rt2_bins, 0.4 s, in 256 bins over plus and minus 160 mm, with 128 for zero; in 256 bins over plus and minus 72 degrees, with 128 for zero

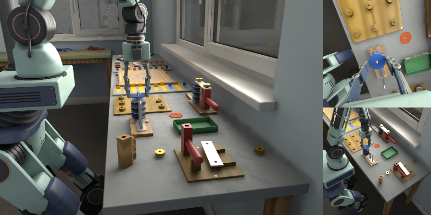R 333 114 114, 0 0 -100, 100 0 0, 56. Base. Camera 268 -857 384, 15 93 -33, 99 -16 -1

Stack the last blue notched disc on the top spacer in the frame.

0 128 128 124 128 128 128 162 128 128 128
